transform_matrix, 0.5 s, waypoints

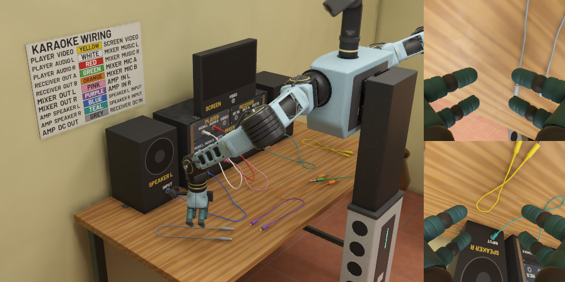R 291 -487 192, 26 15 -95, -50 87 0, 57, tips 19 -37 119, 19 37 119, -19 37 119, -19 -37 119. L 253 504 93, 0 0 -100, 58 -82 0, 33, tips 19 24 109, 19 -24 109, -19 -25 109, -19 24 109. Base. Camera -709 1492 1015, 61 -67 -41, -74 -67 -1
right matrix: -0.825 -0.501 0.263 0.291 -0.477 0.865 0.154 -0.487 -0.305 0.002 -0.952 0.192; gripper: 0.057; thumb: 0.019 -0.037 0.119; index: 0.019 0.037 0.119; middle: -0.019 0.037 0.119; ring: -0.019 -0.037 0.119
left matrix: 0.818 0.576 0.001 0.253 0.576 -0.818 0.000 0.504 0.001 0.000 -1.000 0.093; gripper: 0.033; thumb: 0.019 0.024 0.109; index: 0.019 -0.024 0.109; middle: -0.019 -0.025 0.109; ring: -0.019 0.024 0.109
base: 0.000 0.000 0.000

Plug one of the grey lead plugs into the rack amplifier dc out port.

right matrix: -0.825 -0.501 0.263 0.291 -0.476 0.865 0.156 -0.488 -0.305 0.003 -0.952 0.191; index: 0.019 0.036 0.118
left matrix: 0.818 0.576 0.001 0.253 0.576 -0.818 0.001 0.503 0.001 -0.001 -1.000 0.094; thumb: 0.019 0.025 0.109; ring: -0.019 0.025 0.109
base: 0.000 -0.069 -0.001
